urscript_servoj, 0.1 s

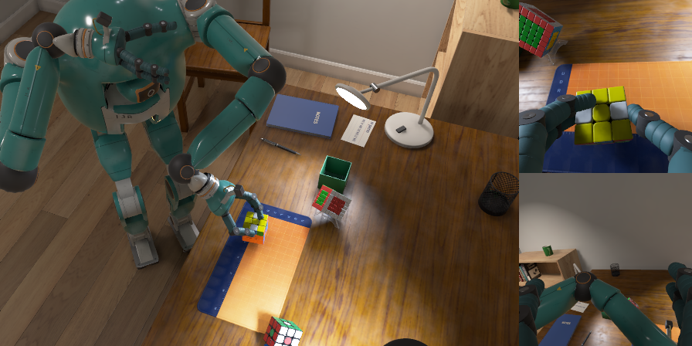R joints 96 39 -10 136 64 -76 136, 393 48 497, 43 90 -9, 89 -43 -12, 126, tips 0 -75 146, 12 74 147, -12 74 147. L joints 116 38 -97 90 -120 98 32, 607 152 84, 43 57 -70, 70 -70 -13, 40, tips 0 30 145, 12 -18 144, -12 -36 147. Torso joints 389. Camera 1262 -156 1136, -58 28 -76, 43 90 1
servoj([1.6737, 0.6745, -0.1754, 2.3761, 1.1112, -1.3248, 2.3697]) # right
rq_move(0) # right
set_thumb([0.000, -0.075, 0.146]) # right
set_index([0.012, 0.074, 0.147]) # right
set_middle([-0.012, 0.074, 0.147]) # right
servoj([2.0234, 0.6682, -1.7003, 1.5715, -2.0900, 1.7121, 0.5566]) # left
rq_move(174) # left
set_thumb([0.000, 0.030, 0.145]) # left
set_index([0.012, -0.018, 0.144]) # left
set_middle([-0.012, -0.036, 0.147]) # left
set_torso([0.389])

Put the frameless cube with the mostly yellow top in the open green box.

servoj([1.6742, 0.6745, -0.1759, 2.3766, 1.1106, -1.3255, 2.3708]) # right
servoj([2.0443, 0.8112, -1.7021, 1.7612, -2.0981, 1.7256, 0.5695]) # left
rq_move(204) # left
set_thumb([0.000, 0.015, 0.141]) # left
set_index([0.012, -0.017, 0.144]) # left
set_middle([-0.012, -0.015, 0.143]) # left
